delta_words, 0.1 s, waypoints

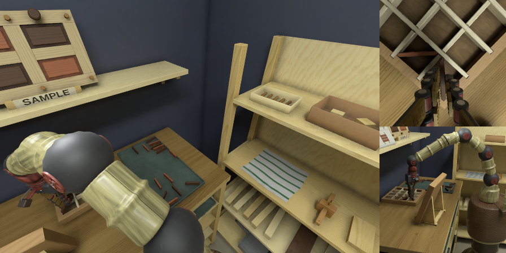R -529 696 412, 2 99 11, 100 -1 -7, 7. Base. Camera 771, 0 59 81, 100 -1 0

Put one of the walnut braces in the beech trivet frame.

R down 5 near 4 tipaway 0 close 7 B500500500
